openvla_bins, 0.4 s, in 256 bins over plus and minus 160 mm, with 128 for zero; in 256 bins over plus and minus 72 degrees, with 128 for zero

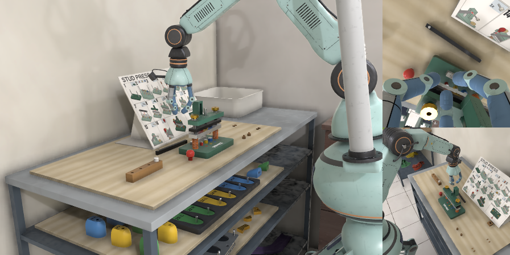R -46 -62 1346, -2 95 31, 55 -25 80, 20, tips 0 -18 146, 16 9 147, -15 9 146. Base. Camera 441, -3 -97 -25

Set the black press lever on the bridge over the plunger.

111 187 159 123 94 114 36 128 128 128 128 128 128 128 128 128 128 128 128
